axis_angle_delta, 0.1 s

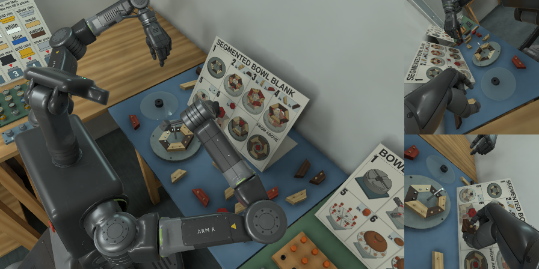R 453 -24 146, 28 -11 -95, 51 86 5, 10, tips 19 30 124, 16 64 125, 7 45 63, -10 43 56, -22 41 51. L 486 344 164, 0 1 -100, 1 100 1, 22, tips 15 -21 124, 15 -72 125, 6 -44 74, -10 -40 66, -21 -39 60. Base. Camera 59 -530 931, 36 50 -79, 80 -59 -1

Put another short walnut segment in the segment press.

right position: -1.0 4.7 0.4; rotation: 0.22 -0.16 -0.96 5.2; gripper: 0.0; thumb: -0.1 2.5 -0.9; index: 0.4 -2.5 -1.0; middle: 0.0 0.0 0.0; ring: 0.0 0.0 0.0; little: 0.0 0.0 0.0
left position: 0.0 0.0 0.0; gripper: 2.1; thumb: 0.0 0.0 0.0; index: 0.0 0.0 0.0; middle: 0.0 0.0 0.0; ring: 0.0 0.0 -0.1; little: 0.0 0.0 0.0
base: 0.0 0.0 0.0
